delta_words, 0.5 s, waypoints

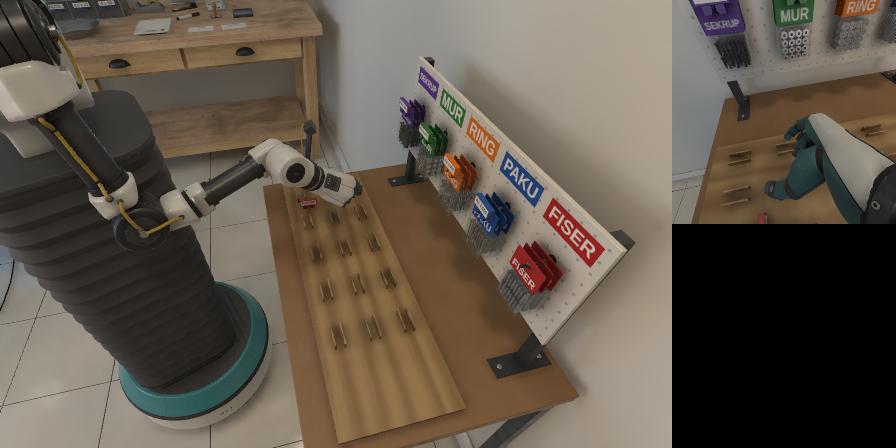R 11 613 733, 6 78 62, 97 11 -23, 48, tips 15 4 124, 15 90 125, 6 44 74, -10 40 66, -21 39 60. Base. Camera 716, -1 71 70, 100 1 0

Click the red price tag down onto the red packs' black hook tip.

R left 89 up 7 near 7 tipaway 7 ccw 24 tipright 7 close 1t500500500i500500500m500500500r500500500l500500499 B500500500
